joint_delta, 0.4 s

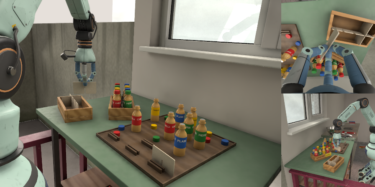R joints -38 26 96 -7 52 -11, 396 313 177, 0 0 -100, 61 80 0, 0, tips 0 -9 146, 5 4 146, -5 5 145. Torso joints 272. Base. Camera -105 -475 382, 71 65 -26, 68 -73 6

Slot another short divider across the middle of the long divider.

R433599345497562404518t500520488i477484481m523486481 B500500500
